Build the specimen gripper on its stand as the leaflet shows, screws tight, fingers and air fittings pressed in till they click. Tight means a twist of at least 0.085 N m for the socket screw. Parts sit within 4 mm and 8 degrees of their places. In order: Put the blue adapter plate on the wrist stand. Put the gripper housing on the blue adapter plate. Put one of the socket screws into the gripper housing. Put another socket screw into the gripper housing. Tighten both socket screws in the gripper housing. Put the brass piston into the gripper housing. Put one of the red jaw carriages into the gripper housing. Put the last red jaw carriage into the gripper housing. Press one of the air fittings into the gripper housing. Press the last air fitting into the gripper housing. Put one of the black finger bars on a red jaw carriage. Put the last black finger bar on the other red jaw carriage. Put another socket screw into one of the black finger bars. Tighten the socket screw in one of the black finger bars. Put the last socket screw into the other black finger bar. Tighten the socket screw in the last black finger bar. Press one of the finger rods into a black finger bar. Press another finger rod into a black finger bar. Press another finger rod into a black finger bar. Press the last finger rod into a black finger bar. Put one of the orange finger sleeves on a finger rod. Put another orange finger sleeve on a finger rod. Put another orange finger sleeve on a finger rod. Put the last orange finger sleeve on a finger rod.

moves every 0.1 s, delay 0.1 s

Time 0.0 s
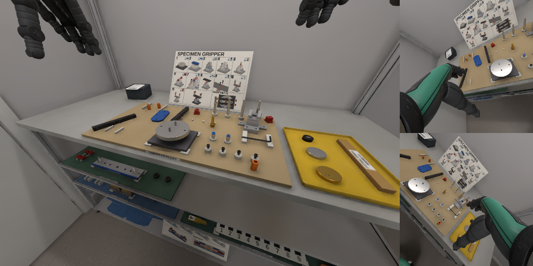C533 R540490299501600500501500600096t515488623i521606624m504606625r487607622l472604602e602493248 L444500317501600500499500400096t515512623i521394624m504394625r487393622l472396602e391502249 E501511

hold
B502503498
B506510493
B512520487
B517530481
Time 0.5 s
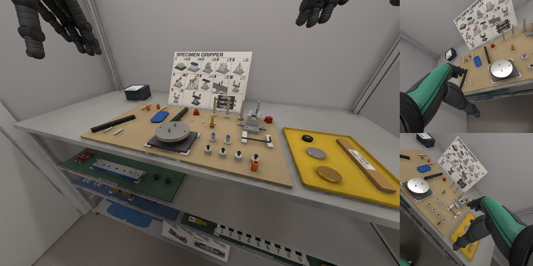C533 R540490299500600500501500600096t515488623i521606624m504606625r487607622l472604602e602493249 L444500317500600500499500400096t515512623i521394624m504394625r487393622l472396602e391502248 E501511

R496500502 L496502502 B523538475
B527545469
B531551466
B533554463
